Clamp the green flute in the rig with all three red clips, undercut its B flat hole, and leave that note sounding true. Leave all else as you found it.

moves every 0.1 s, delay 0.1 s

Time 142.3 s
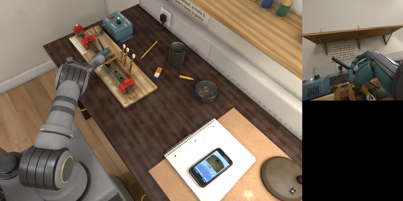C556 R448695450522528594586449495000t516530590i517546592m505538552e443639361

R494489509
R500498501
R507509491
R503503496
R495490507
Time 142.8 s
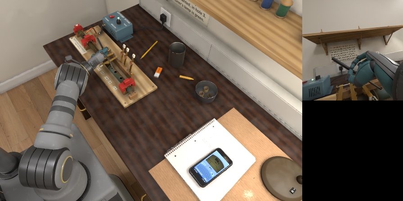C556 R448695450522528594586449495000t516530591i517546592m505538552e443639361

R498495504
R505507493
R503504496
R496491506
R498495503
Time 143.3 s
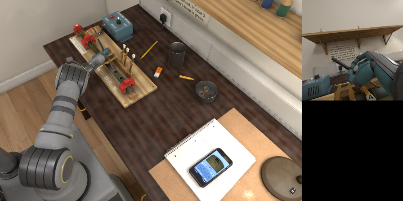C556 R447693451522527594586449495000t516530591i517546592m505538552e442639361

R506507493
R504504496
R497491506
R498495503
R505507493
